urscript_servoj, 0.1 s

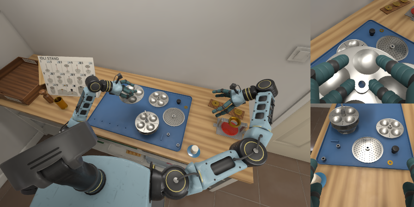R joints 93 73 -82 51 134 -106 -2, 472 -470 256, 13 75 -65, 98 -17 0, 112, tips 19 -66 131, 19 66 131, -19 66 131, -19 -66 131. L joints 48 14 -27 99 59 -83 73, 562 -7 244, 36 -71 -60, -89 -45 -1, 34, tips 19 25 131, 19 -25 131, -19 -16 130, -19 16 130. Torso joints 679. Base. Camera -13 -201 892, 60 6 -80, 6 -100 -4
servoj([1.6227, 1.2818, -1.4345, 0.8868, 2.3453, -1.8422, -0.0293]) # right
rq_move(0) # right
set_thumb([0.019, -0.066, 0.131]) # right
set_index([0.019, 0.066, 0.131]) # right
set_middle([-0.019, 0.066, 0.131]) # right
set_ring([-0.019, -0.066, 0.131]) # right
servoj([0.8310, 0.2446, -0.4678, 1.7341, 1.0321, -1.4404, 1.2716]) # left
rq_move(178) # left
set_thumb([0.019, 0.025, 0.131]) # left
set_index([0.019, -0.025, 0.131]) # left
set_middle([-0.019, -0.016, 0.130]) # left
set_ring([-0.019, 0.016, 0.130]) # left
set_torso([0.679])
set_base([0.000, 0.000, 0.0000])

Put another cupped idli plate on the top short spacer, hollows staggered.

servoj([1.6228, 1.2823, -1.4346, 0.8876, 2.3449, -1.8417, -0.0291]) # right
servoj([0.8372, 0.1773, -0.5205, 1.7623, 1.1739, -1.5125, 1.1584]) # left
rq_move(177) # left
set_middle([-0.019, 0.000, 0.123]) # left
set_ring([-0.019, 0.000, 0.123]) # left
set_base([0.000, 0.000, -0.0002])
